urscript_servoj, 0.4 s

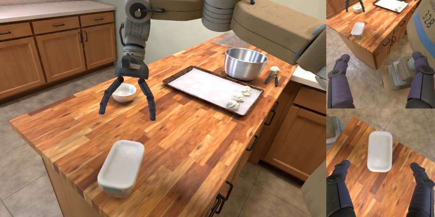R joints 115 57 -129 54 -77 54 104, 420 -470 186, 13 54 -83, 96 -27 -3, 126, tips 0 -72 146, 0 71 147. L joints 138 47 -130 123 -6 38 -173, 302 72 344, -14 -82 -55, -99 15 3, 126, tips 0 75 146, 0 -74 147. Torso joints 605. Camera 406 3 526, -15 -81 -56, -99 13 7
servoj([1.9994, 0.9974, -2.2474, 0.9374, -1.3385, 0.9501, 1.8086]) # right
rq_move(0) # right
set_thumb([0.000, -0.072, 0.146]) # right
set_index([0.000, 0.071, 0.147]) # right
servoj([2.4002, 0.8199, -2.2740, 2.1455, -0.1005, 0.6605, -3.0125]) # left
rq_move(0) # left
set_thumb([0.000, 0.075, 0.146]) # left
set_index([0.000, -0.074, 0.147]) # left
set_torso([0.605])

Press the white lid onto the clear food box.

servoj([2.0261, 0.9804, -2.3232, 0.9228, -1.3102, 1.0067, 1.8088]) # right
set_thumb([0.000, -0.071, 0.146]) # right
servoj([2.4004, 0.8201, -2.2741, 2.1470, -0.1008, 0.6594, -3.0126]) # left
